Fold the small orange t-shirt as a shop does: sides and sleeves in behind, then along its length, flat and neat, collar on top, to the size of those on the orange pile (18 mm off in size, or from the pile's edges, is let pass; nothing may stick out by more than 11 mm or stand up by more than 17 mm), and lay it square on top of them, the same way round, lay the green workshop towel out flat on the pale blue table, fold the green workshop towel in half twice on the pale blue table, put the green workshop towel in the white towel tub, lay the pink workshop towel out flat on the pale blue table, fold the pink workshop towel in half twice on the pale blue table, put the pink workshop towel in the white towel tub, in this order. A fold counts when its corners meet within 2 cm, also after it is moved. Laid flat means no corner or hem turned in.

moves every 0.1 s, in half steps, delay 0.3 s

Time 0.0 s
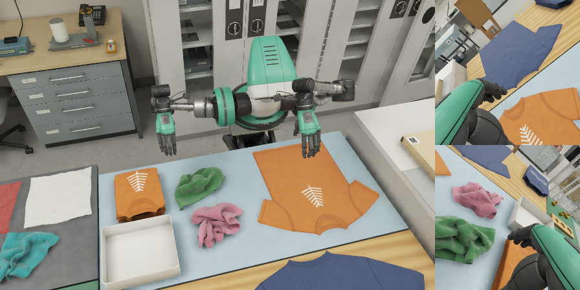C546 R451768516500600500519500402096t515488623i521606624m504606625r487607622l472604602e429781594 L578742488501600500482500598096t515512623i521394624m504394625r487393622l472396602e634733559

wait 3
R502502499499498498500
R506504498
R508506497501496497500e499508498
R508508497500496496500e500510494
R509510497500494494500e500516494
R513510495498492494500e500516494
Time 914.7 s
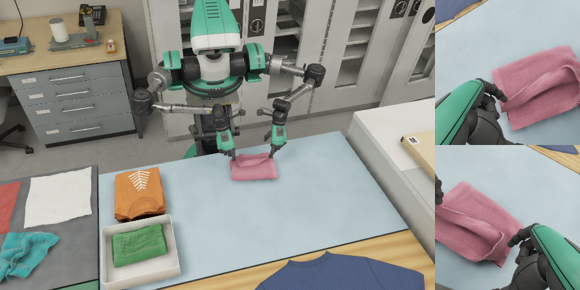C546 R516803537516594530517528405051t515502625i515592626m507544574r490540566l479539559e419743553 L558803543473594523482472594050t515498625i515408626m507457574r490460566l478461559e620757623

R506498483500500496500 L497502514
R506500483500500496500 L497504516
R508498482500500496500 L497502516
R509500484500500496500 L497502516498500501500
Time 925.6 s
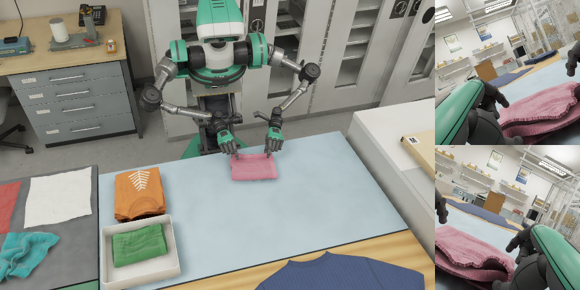C546 R522809534537573443507437423033t515514624i515579625m506543574r490540566l479539560e421760580 L557808538473574438494563578033t514486624i515421626m506456574r490460566l478461560e622774651

R500498489 L502498489
R499498492 L501498491
R500500496 L500498496
hold
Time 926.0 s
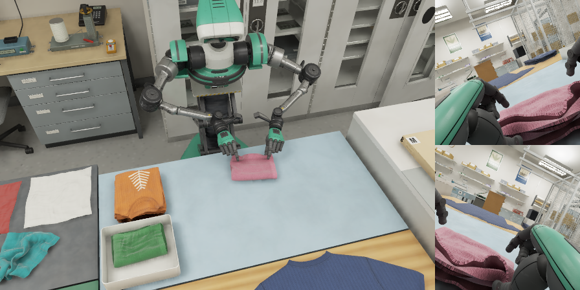C546 R522808532537573443507437423033t515514624i515579625m506543574r490540566l479539560e422760580 L557808535473574438494563578032t514486624i515421626m506456574r490460566l478461560e621774649

R500500500
hold
hold
hold
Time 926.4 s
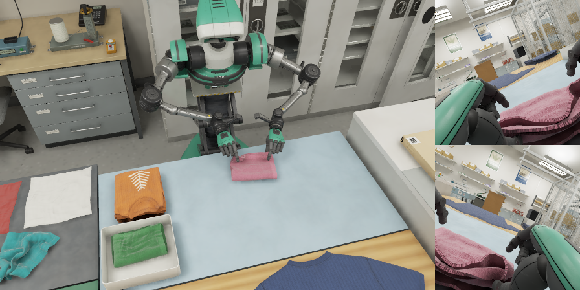C546 R522808531537573443507437423033t515514624i515579625m506543574r490540566l479539560e422760580 L557808534473574438494563578032t514486624i515421626m506456574r490460566l478461560e621774649

hold
R501498502 L501498502
R500496506501502497500 L500496504
R499492509 L498492507498500501500
R499490509 L499488509
R499486509e499488498 L500486511
R500486511 L499484509
R499486509 L500486506
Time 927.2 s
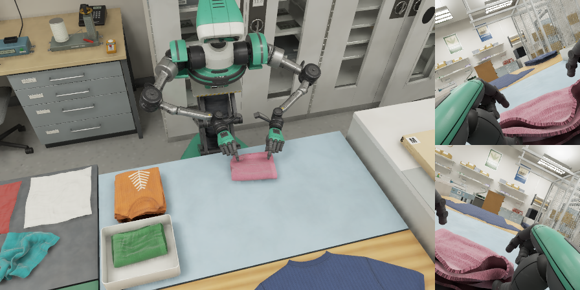C546 R522807532538573443506437422033t515514624i515579625m506543574r490540566l479539560e421760580 L557806535473573438493563577032t514486624i515421626m506456574r490460566l478461560e622774650

R498486505 L500486506
R500488504 L500488504
R500490504 L500492504
L499496503
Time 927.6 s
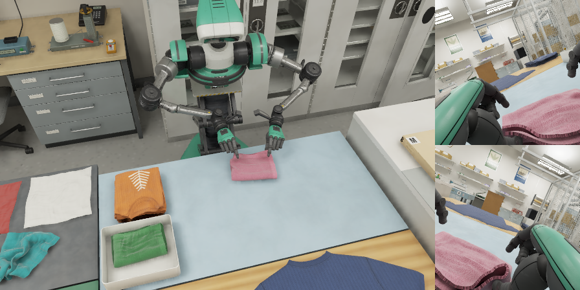C546 R522804534538573443505437422032t515514624i515579625m506543574r490540566l479539560e421758580 L557804536473573438493563577032t514486624i515421626m506456574r490460566l478461560e622772651

hold
hold
hold
R500502500504500500500t500502500i500498500 L500500500504500500500t500498500i500502500
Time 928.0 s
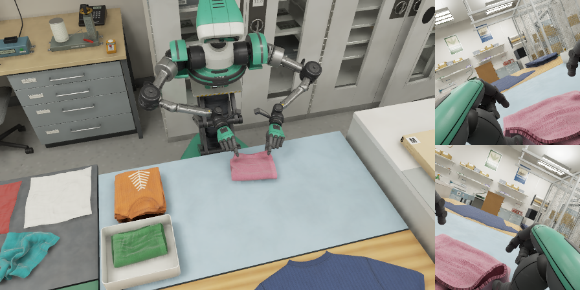C546 R522803534537573443506437422032t515514624i515579625m506543574r490540566l479539560e420758580 L557803537473573438493563577032t514486624i515421626m506456574r490460566l478461560e623772651

R500502500509500501500t500507500i500493500m500500498r500500498l500500499 L499502498509500501500t501493499i501507499m500500498r500500499l500500499
R501504497516500503500t500501500i500499500m500501500r500500499l501500500 L501502497515500501500t501500500i500501500m500500499r500500501l501500500
R501504497522500502500t500507499i500494499m500500499r500500499l500500499 L499504498522500502500t500494499i500506499r500500499l501500499
R501506497527498503500t500501500i500499500m500500501r500500501l500500501e497480499 L501504497527500503500t500499500i500501500m500500501r500500501l500500501
R499506498527498503500t500502500i500497500l500500501 L501504497529500502500t500497500i500503500r500499500l500500501
R499506498527500503500t501508499i501491499m500500499r500500498l500500499 L501504497529500502500t501492499i501508499m500500498r500500498l500500499
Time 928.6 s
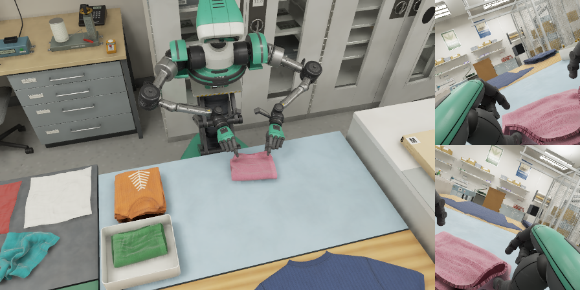C546 R522804534537578449506443418027t515517624i515576625m506544573r490540565l479539559e420757580 L557803537472577443493557582027t515483624i515425625m506456573r490460566l479461559e623769649

R500504500527500503500t500503500i500496500m500500501r499500500l501500500 L500504500526500501500t500497500i500503500m500500501r500501500l501500500
R501502502520500501500t500503501i500497501m500500501r500500501 L499504503520500501500t499497501i499503501m500500501r500500501e499480485
R500502504511500500500t499501501i499498501l500500501 L498502505511500500500t499498501i499501501l500500501
R500502506506500500500t500503500i500496500 L498502507507500502500t500497500i500504500
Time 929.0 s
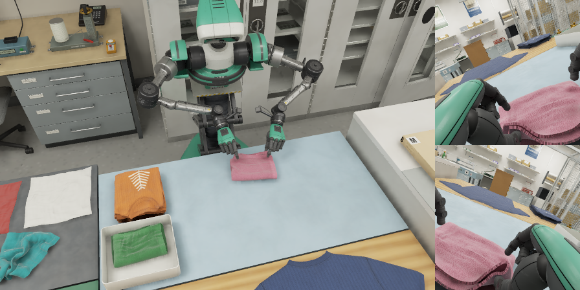C546 R522806534535587464507460409017t515524623i516568625m506544573r490540565l479539559e420753580 L557805537471586459492540591017t516476624i516432624m506456573r490460565l479461559e623765645

R498504507t500505500i500494500 L499504509t500495500i500506500
R500502506503500501500i500496500 L500502506504500500500t500495500
R500502504503500501500t500504500 L500500504t500496500
R500500504t500504499i500494498r500500499l500500499 Lt501495499i501506499m500500499r500500499l500500499
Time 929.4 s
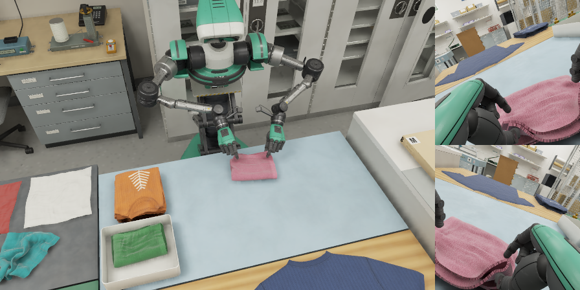C546 R522807535535589472508467406014t515526624i515566626m506543574r490540566l479539560e420753580 L556806538470589466492533594014t515474624i515434625m506457574r490460566l479461560e623763644

Rt501511497i502487496m500500497r500500497l500500497 Lt500499500i500501500m499500500
Rt501515495i503483494l501500497 Li500499500m500500501
Rt501511496i502489496m500500497r500500497l501501497 Lm500500501l501500500
Rt501508498i501494498m500500497r500500497l501501497 Lr500500501
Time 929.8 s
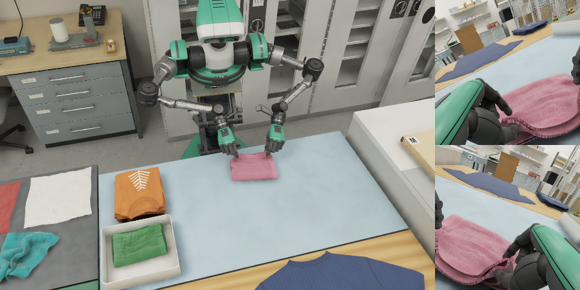C546 R522807536534590473508469405005t515531624i516559625m506543574r490540566l478539559e419753580 L556806539470590468492532595005t515468624i516440625m506457574r490460566l478461559e623763644

Rt500505499i500496499m500500497
Rt501510497i501492497m500500497r500500497l500500498 Lt500497499i500503499m500500499
Rt501509497i501492497m500500497l500500498 L499500503t501493498i501507498m500500498r500500498l500500499
Rt502514495i502488495m500500497r500500497l500500498 Lt500498500i500501500m500500499r500500499l500500501
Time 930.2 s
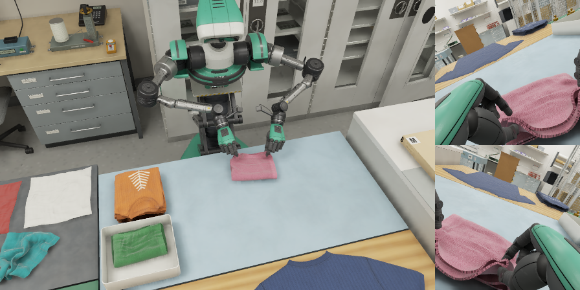C546 R521807536534590473508469405000t515535623i517554623m506544570r490540562l479540555e419753580 L556806539470590468492532595007t515469624i516438625m506456575r490460566l479461559e623763644

R499500503t502515495i502487495m500500497l500501498 L500502504t500496499i500503499l500500499
Rt502516495m500500497r499501498 Lt501489497i502510497m500500497r500499498l500500498
R500500504l500501499 L501502504t502483494i503516494r500500497
Rt502517494i503486494m500501498l500501499 L501500504m500500497r500500497l501500497
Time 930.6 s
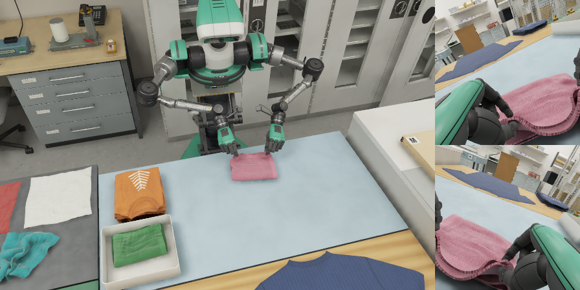C546 R521807536534590473508468405000t515535623i517553623m506544566r491540558l479540553e419753580 L556806539470590468492532595001t516465624i516442625m506456573r490460565l479461559e623763644

R499500503r500501499 Lt501485494i502514494m500500497r500500497
Lm500500497r500500497l501499498
Rt501517494r500502499 Lt501485494m500500497r500500497l500500498
R501500502 Lm500500497l500500498
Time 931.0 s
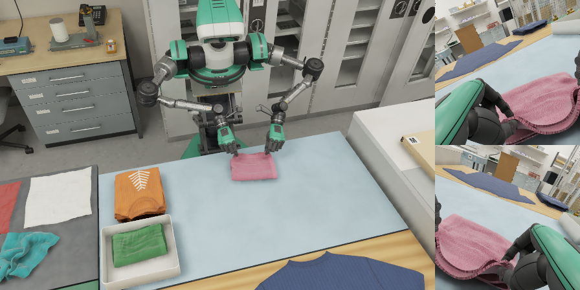C546 R521807537534590473508468405000t516536623i519552624m506545563r490541557l478542551e419753580 L556807540470590468492532595000t516462623i517445624m506456570r490460562l479461556e623763645

Lm500500497r500499497l500500498
Li503515494m500500497l500499498
Rt501517494
Lt501484494m500499498r499499499l500499499
Ll500499499
Ri499486494 Lr500499499
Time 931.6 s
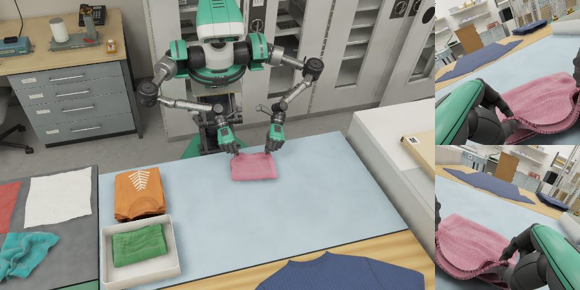C546 R521807537534590473508469405000t516536624i521552624m506545563r490543556l478542551e419753580 L556807540470590468492532595000t517462623i518445624m506456563r490459557l479459552e623763645

Lr500499499
Lr500499499
Rt501517494
hold
Ri495487494
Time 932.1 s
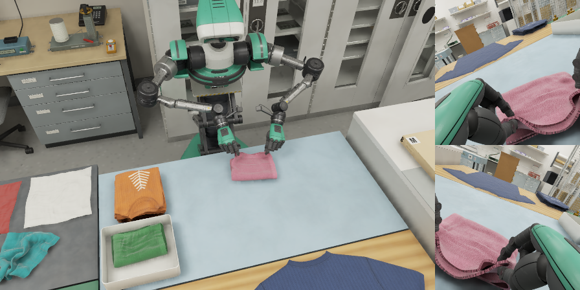C546 R521807537534590473508469405000t516537623i524551624m506545563r490543556l478542551e419753580 L556807540470590468492532595000t517462623i518445624m506455563r490457556l478459551e623763645

hold
Rt503517494i498485493
hold
Ri503484493
R499494496 L499494498
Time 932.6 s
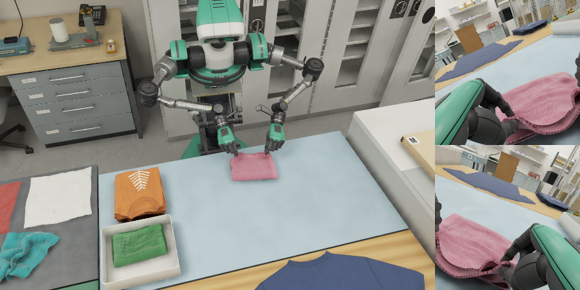C546 R521807537534590473508469405000t511537623i517552624m506545563r490543556l478542551e419753580 L556807540470590468492532595000t517462623i518445624m506455563r490457556l478459551e623763645

R499488492t506518494i503483493 L500488494
R499478485499498498500 L501478487
R497472480e496480501 L501474480498500501500
R497468474t506519493i503483492 L501468474
R498466471498500501500 L500466472
